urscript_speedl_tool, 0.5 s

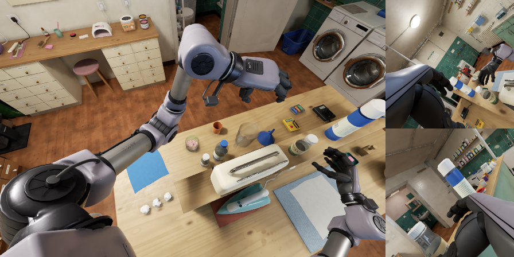R 505 556 201, -57 18 80, 80 -8 59, 75, tips 15 2 124, 25 91 125, 5 91 125, -15 91 122, -37 91 108. L 194 313 286, 45 87 22, -89 41 21, 63, tips 15 -8 125, 24 -86 125, 5 -86 125, -14 -86 121, -36 -85 110. Base. Camera 921, 0 86 51, 100 0 0

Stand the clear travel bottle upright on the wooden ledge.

halt
